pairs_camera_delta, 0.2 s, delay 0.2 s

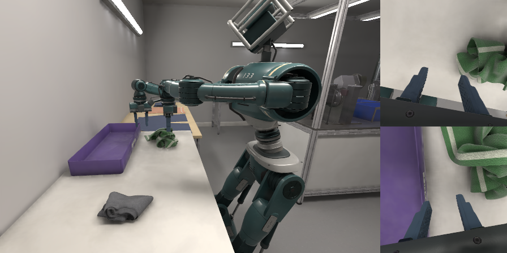R -265 -12 1015, 0 95 30, 94 -10 32, 42. L -111 5 949, -1 96 29, -13 -29 95, 52. Base. Camera 1276, 1 -95 -30

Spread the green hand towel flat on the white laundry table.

R: position x=+0 y=+0 z=+0 | L: position x=+0 y=+0 z=+0 | base forward=+0 left=-65 turn_left=+0.0
